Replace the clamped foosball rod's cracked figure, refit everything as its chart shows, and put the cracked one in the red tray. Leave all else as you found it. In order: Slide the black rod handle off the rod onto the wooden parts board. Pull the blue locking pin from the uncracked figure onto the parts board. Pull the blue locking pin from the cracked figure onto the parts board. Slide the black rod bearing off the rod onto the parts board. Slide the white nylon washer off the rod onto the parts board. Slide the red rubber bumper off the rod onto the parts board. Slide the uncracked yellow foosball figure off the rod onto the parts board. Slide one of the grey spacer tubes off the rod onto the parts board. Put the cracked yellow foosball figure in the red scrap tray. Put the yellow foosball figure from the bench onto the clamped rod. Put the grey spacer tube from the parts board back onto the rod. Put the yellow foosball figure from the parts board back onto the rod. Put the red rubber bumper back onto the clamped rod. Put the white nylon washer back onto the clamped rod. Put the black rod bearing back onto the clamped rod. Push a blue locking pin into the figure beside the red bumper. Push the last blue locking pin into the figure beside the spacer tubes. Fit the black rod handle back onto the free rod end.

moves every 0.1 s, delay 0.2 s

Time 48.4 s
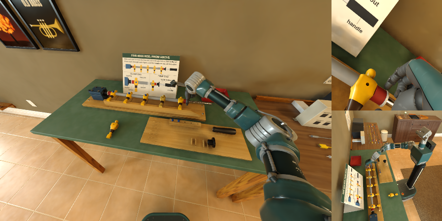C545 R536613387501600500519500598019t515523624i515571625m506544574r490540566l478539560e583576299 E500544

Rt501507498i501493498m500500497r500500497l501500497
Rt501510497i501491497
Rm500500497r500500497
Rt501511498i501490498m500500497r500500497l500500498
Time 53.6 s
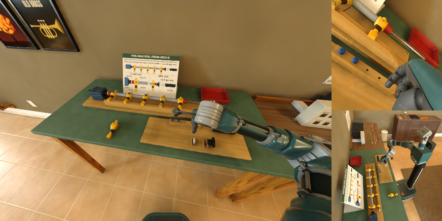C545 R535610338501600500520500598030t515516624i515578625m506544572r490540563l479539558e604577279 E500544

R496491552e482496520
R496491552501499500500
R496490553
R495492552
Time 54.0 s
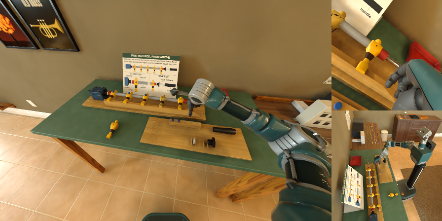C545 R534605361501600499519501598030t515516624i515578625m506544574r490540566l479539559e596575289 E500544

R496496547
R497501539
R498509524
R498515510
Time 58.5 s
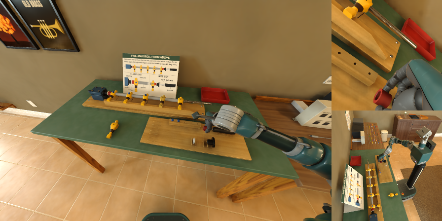C545 R554619337501600500519500598012t515527624i515565626m506544569r490541561l479540556e615574263 E500544

R499506499
hold
hold
R499500499500500501500t501503499i500497499r500500499
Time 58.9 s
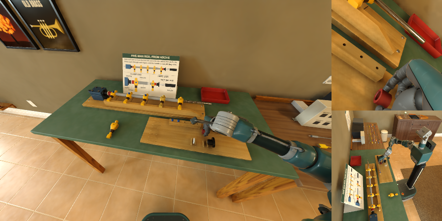C545 R554624337501600500518500598012t515527624i515565626m506544569r490541561l479540556e615576262 E500544

R499500499501500502500t500501500i500499500r500500499
Rt500499500i500501500r500500501
Rt500499500i500502500r500500501
Rt500498500i500502500
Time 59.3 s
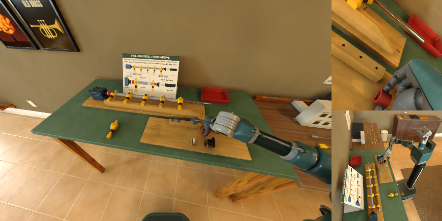C545 R554624337499600501518500598013t515526624i515565626m506544569r490541561l479540555e615575261 E500544

R499499499t500498500i500503500
R498488499t500495500i500507500m500500501l500500501
R498477499499499499500t500491500i500511500m500500502r500500502l500500502
R495472503499496498500t500493500m500499503
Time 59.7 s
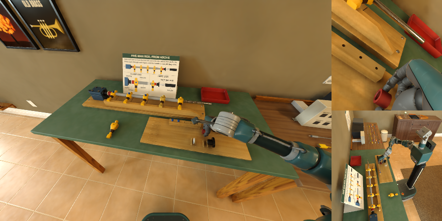C545 R554624337499600501518500598017t515524624i515568626m506544569r491541562l479540556e615575261 E500544

R492474508500492498500m500500504l500500502
R490482513500487499500r499500502
R488490516500483500500l500499501e498495507
R487494517500482500500m500500501l500499501
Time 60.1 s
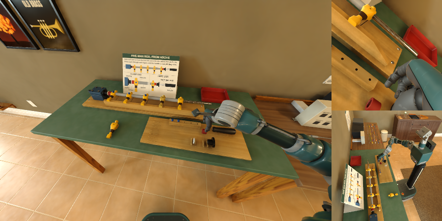C545 R552613340501600500510500600029t515516624i515578626m506543572r491541564l479540558e615573264 E500544

R487495518500482500500r500499501
R486495518500482501500
R486495518501482501500r500500501
R487495518501482500500
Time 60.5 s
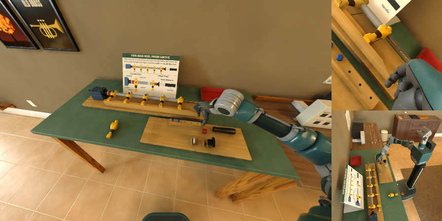C545 R547610348501600499483501598030t515516624i515578626m506543574r490540565l478539559e612571269 E500544

R487495518500481500500
R486495518500481501500
R486495518501482501500
R486495518501482500500
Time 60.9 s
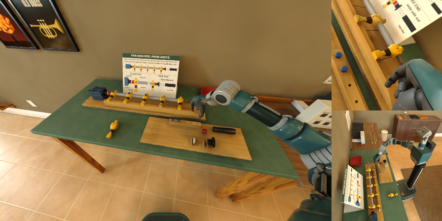C545 R542608356501600499456501590030t515516624i515578626m506543574r490540566l478539559e609572275 E500544

R487495518500482500500
R487495518500482500500
R487495518501481500500
R486495517501481500500
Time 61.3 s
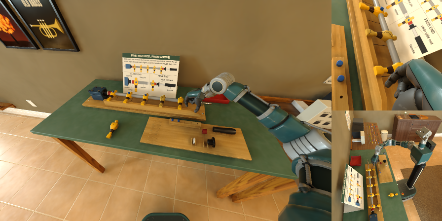C545 R536605365500600499433501574030t515516624i515578626m506543574r490540566l478539559e602573283 E500544

R486495517500482500500
R487495518500482500500
R487496518500482500500
R487495518501482500500
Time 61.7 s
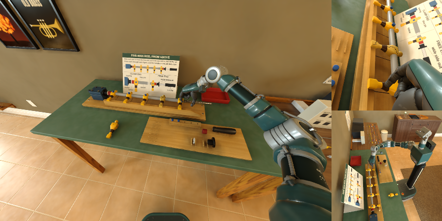C545 R531603373500600499415501553030t515516624i515578626m506543574r490540566l478539559e593572292 E500544

R487496517501482500500
R488499514501484500500
R490505510500488500500
R494511505500493500500
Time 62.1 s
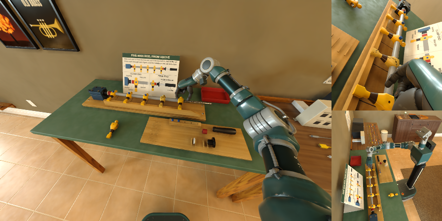C545 R526602381500600499404500528030t515516624i515578626m506543574r490540566l478539559e580570302 E500544

R497515501501497499500
R499511499501499499500
hold
R499500498500500500500
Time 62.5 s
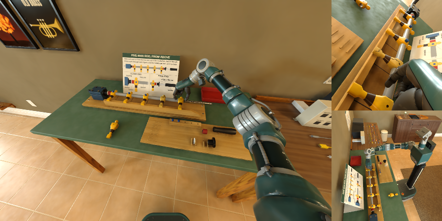C545 R524607384500600499402500518030t515516624i515578626m506543574r490540566l478539559e572570305 E500544

hold
hold
R499506497t500503500i499497500e497498501
R499513496501500499500t500505500i499495500e498503500
R499514497i500495500
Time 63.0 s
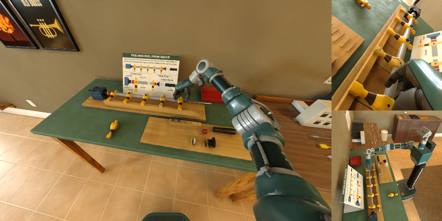C545 R524607384500600499402500518030t515516624i515578626m506543574r490540566l478539559e572570306 E500544

R499511497t500504500i500494500
R499506498t500504500i500494500
Ri500494500
Rt500504500i500494500
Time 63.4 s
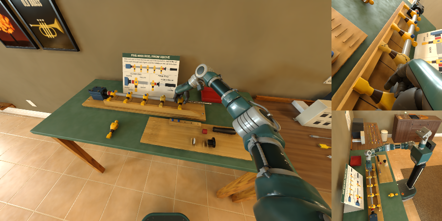C545 R524613384501600500402501518021t515521624i515572626m506543574r490540566l478539559e572572305 E500544

R498500497t500504500i500494500
Rt500504500i500494500
R501500497t500501500i500497499
R509500496t501507498i502492497m500500499r500500499
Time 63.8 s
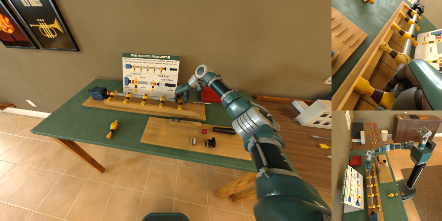C545 R524613384501600500402501518015t515525624i515566626m506543574r490540566l478539559e572572305 E500544

R518500494t501514496i502486495m500500497r500500497l501500497
R529499492t502519495i503483494
R538499491500501500500m500500497r500500497
R543499490t502518495i503483494m500500497r500500497l501500498
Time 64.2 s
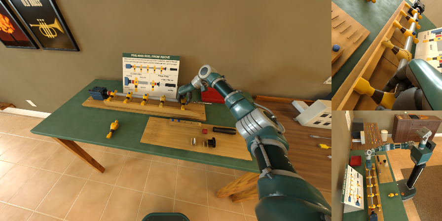C545 R530613383501600500402501518012t515526624i515563625m507544572r490540564l479539558e575573303 E500544

R544500490500501500500i503482494m500500497l501500498
R544500490t502518495m500500497r500500497l500500498e514496492
R544499490500501500500i502481494m500500497l500500498e513493493
R545499490t502518495m500500497r500501497l500500498
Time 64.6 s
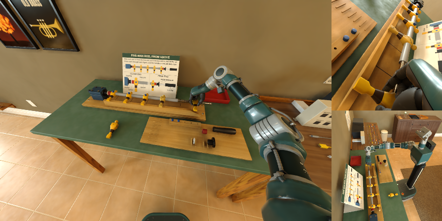C545 R549613379500600500402500519011t515527624i517563625m507544568r490540561l479539555e585574298 E500544

R544499489m500500497l500501498
R543500489500501499500
R540500489t502519494m500501498r500501498l500501499
R531498484
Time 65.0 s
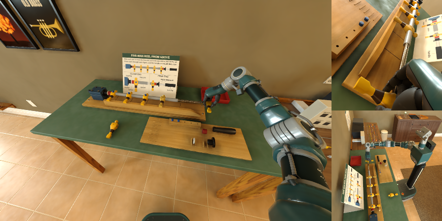C545 R569613376500600500402500520012t515527624i515563625m507544565r490541558l479540552e592572293 E500544

R518497477
R501495468500499500500i503481493r500501499l500501499
R484494460500498500500
R470495459501498500500e521502472
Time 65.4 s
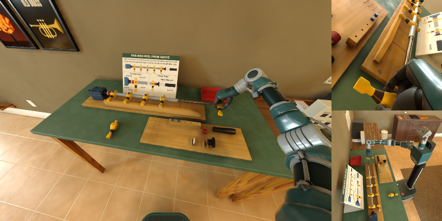C545 R580612368501600500402501521012t515527624i515563625m507545563r490541557l478541552e599571286 E500544

R462497462e515502478
R456498469501499500500e508504486
R452499474502500500500e504504492
R451500475502500500500
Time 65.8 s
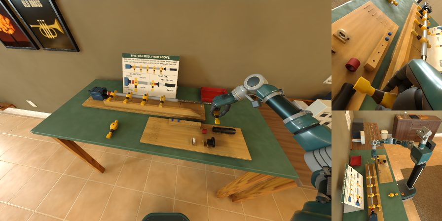C545 R568610352501600502402501518012t515527624i515563625m507545563r490542556l478542551e610573273 E500544

R451500475502500500500
R451500476
R451500476502500500500
R452501476502500500500
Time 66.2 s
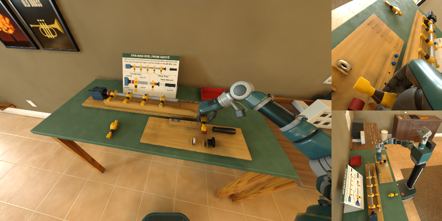C545 R547610342502600505402501518012t515527624i515563625m507545563r490542556l478542551e612574269 E500544

R454503477502500500500
R464513482
R475524487501500500500
R487527493e499509497
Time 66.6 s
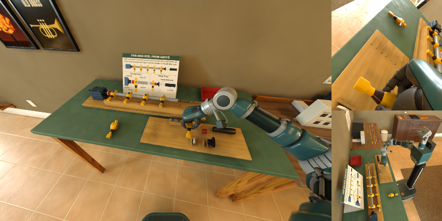C545 R527611333503600508402501518012t515527624i515563625m507545563r490542556l478542551e609576273 E500544

R495526496
R499519499
R499513499
hold
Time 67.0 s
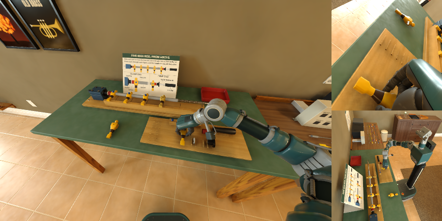C545 R523623331503600509402501518012t515527624i515563625m507545563r490542556l478542551e607580273 E500544

hold
R499500498
hold
hold
hold
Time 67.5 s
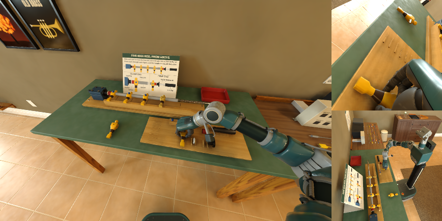C545 R523625331503600509402501518012t515527624i515563625m507545563r490542556l478542551e607582272 E500544

R498500499499500500500t501510498i501490497
R498500500498500501500t500501500i500499500
Rt500499500i500501500
R499500499t500499500i500501500
Rt500498500i500502500
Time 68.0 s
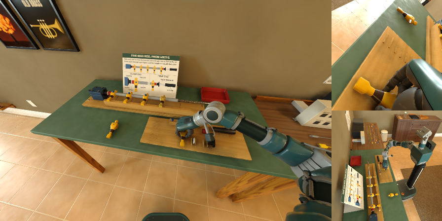C545 R523625331502600507402501518013t515526624i515564625m507545563r490542556l478542551e607582273 E500544

R499498498t500498500i500502500
R499488498t500492500i500510500m500500502r500500503l500499503
R498478500501501499500t500493500m500499507r500499504
R497473505501504499500t500496500m500498508r500498508l501498506
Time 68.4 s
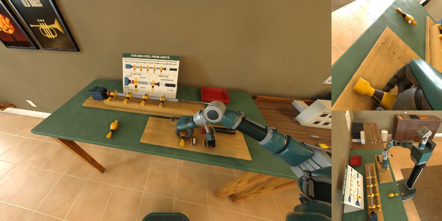C545 R523624331502600507402500518017t515523624i515567626m507545563r490542556l478542551e607582273 E500544

R496474510501508500500m500499507l500499503
R495481517501513500500m499500504l500500503
R494490521500516501500m499501503r500500502l500500502
R494495523499518501500r500500502
